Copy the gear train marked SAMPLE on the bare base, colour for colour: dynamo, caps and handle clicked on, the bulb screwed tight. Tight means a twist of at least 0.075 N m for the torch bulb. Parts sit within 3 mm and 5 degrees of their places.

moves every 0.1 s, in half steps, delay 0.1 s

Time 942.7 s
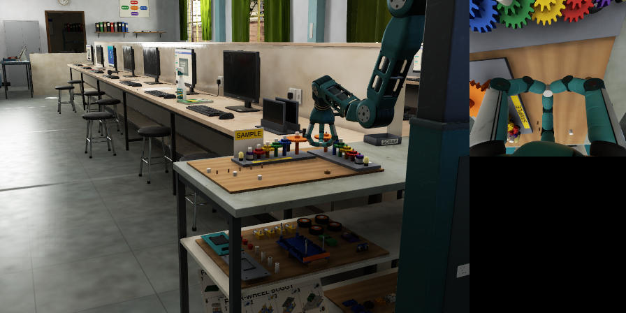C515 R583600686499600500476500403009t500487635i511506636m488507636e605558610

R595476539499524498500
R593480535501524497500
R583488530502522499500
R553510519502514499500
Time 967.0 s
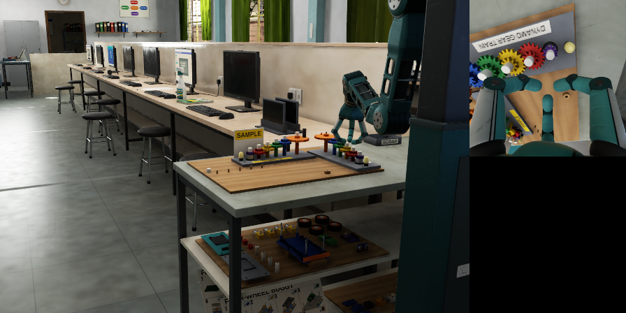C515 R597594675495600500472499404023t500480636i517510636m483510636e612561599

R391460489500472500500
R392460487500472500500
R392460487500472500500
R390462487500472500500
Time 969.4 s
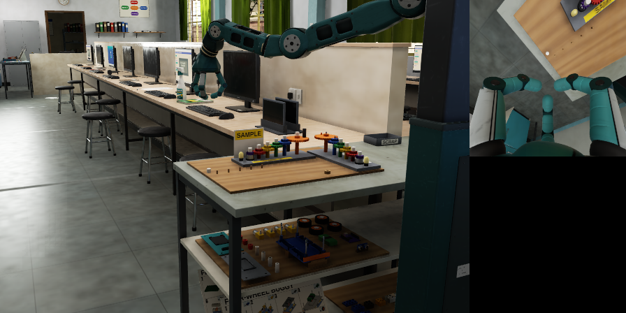C515 R474553662501600500573500432023t500480636i517510636m483510636e545506620

R502500503
hold
R499506503
R500514500e501514502
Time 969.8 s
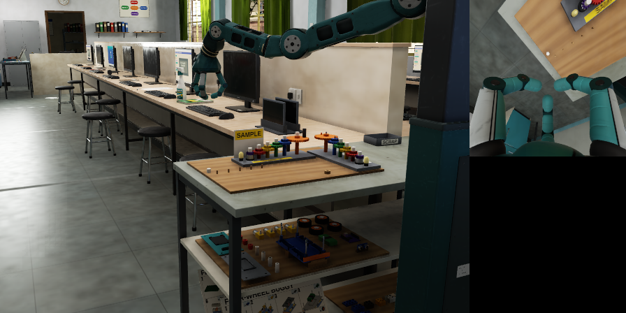C515 R474554662500600500573500432023t500480636i517510636m483510636e545507620

R500524500e500526500
R500534500e500536500
R500542500e500540500
R500550500e503544501
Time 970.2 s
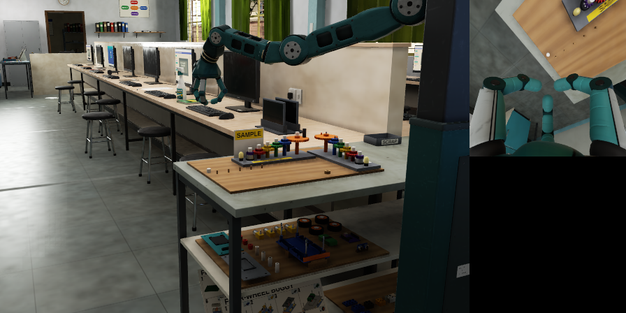C515 R474560662500600500573500432023t500480636i517510636m483510636e545513620

R500550500e501544502
R500548500e501544502
R500542500e501544502
R503542501e501544502
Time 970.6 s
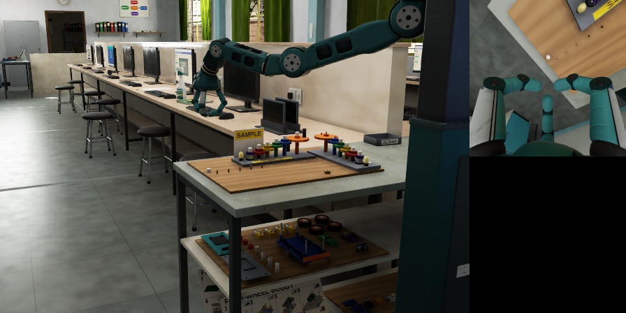C515 R474571662500600500573500432023t500480636i517510636m483510636e545523620

R501540502e501540502
R500542500e500540500
R500542500e500542500
R500540500e500542500
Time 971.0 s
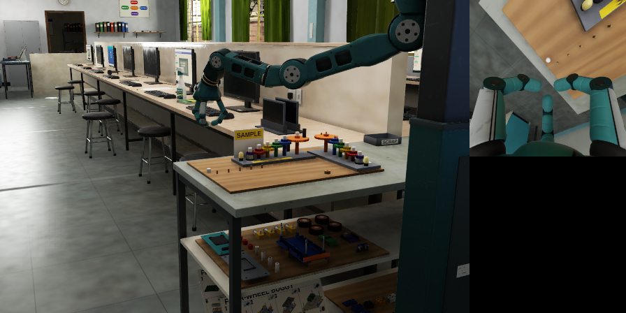C515 R474579662500600500573500432023t500480636i517510636m483510636e545531620

R500542500e500544500
R500544500e500546500
R502546499e500546500
R500542500e500542500
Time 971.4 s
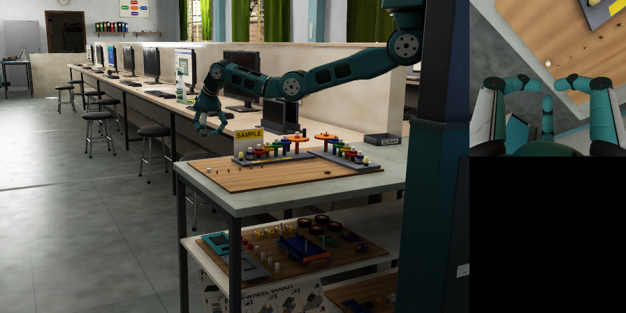C515 R474588662500600500573500432023t500480636i517510636m483510636e545541620

R500542500e500542500
R500544500e500544500
R500544500e500544500
R500540500e500544500
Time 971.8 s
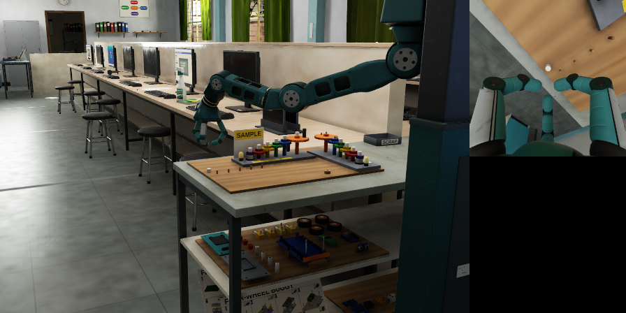C515 R474597662500600500573500432023t500480636i517510636m483510636e545549620

R500544500e500544500
R500544500e500544500
R500542500e500544500
R500542500e500546500
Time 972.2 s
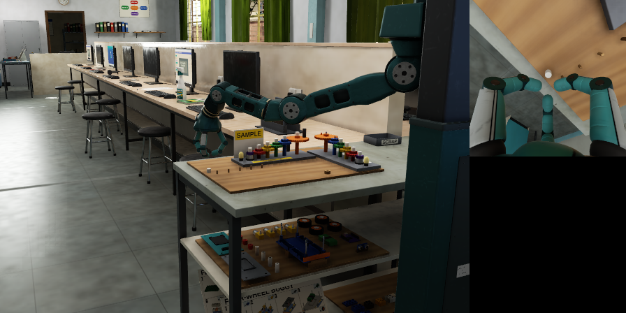C515 R474606662500600500573500432023t500480636i517510636m483510636e545559620

R500538500e500544500
R502532499e498540501
R500520500e500528500
R500512500
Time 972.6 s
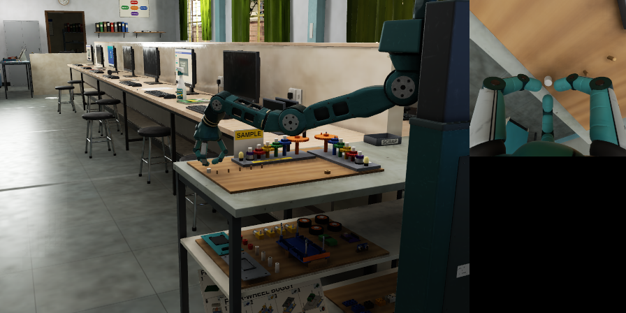C515 R474613662500600500573500432023t500480636i517510636m483510636e545567620

hold
hold
hold
R500504500
R500516500
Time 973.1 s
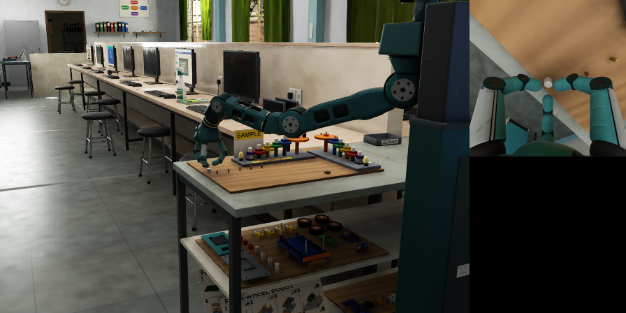C515 R474613662500600500573500432023t500480636i517510636m483510636e545567620

R502530499500498500500t500503500i498499500m502499500
R503532501t500505500i496498500m504498500
R501522502
R500510500t500504500i496498500m504498500
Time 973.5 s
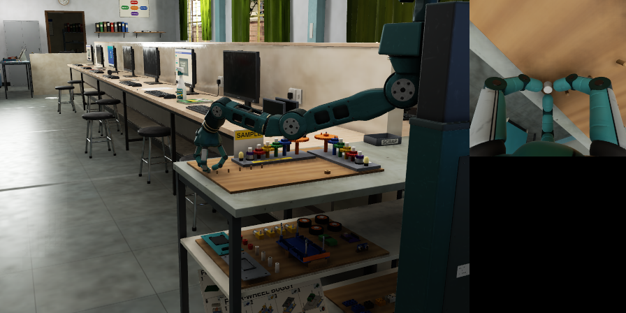C515 R474619662500600500574500432018t500484636i515509636m485509636e545569620

Rt500504500i496498500m504498500
Ri496498500m504498500
R500496500t500500499i497499498m502499498
R507476503500502500500t500504495i492495493m508495493
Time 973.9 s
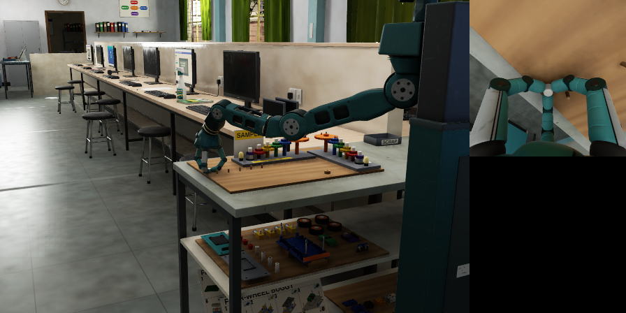C515 R474619662500600500574500432012t500487637i513507637m488507637e545569620

R514452508500504500500t500509493i487492489m513493489
R542440524500512500500t500510493i486492489m514492489
R569442538498520501500
R590450549497526499500
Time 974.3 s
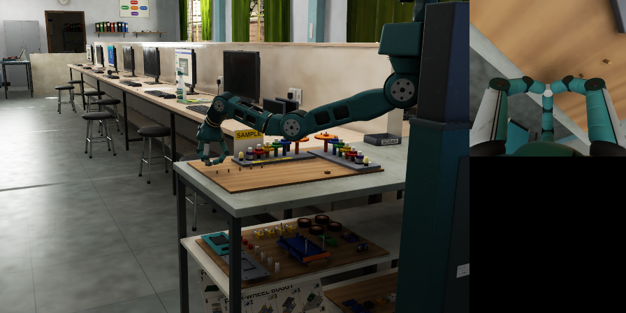C515 R480610665499600501570501428010t500487635i512507635m489507635e549573622

R596458552499528498500
R598464555501528497500
R599468553499528498500
R600470554499530498500
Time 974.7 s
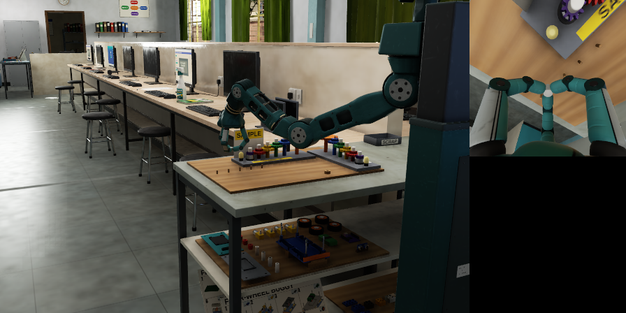C515 R499601675499600500555501416010t500487635i512507635m489507635e556578629

R601474556499530498500
R601474556499530498500
R601476556499530498500
R600478554499530498500
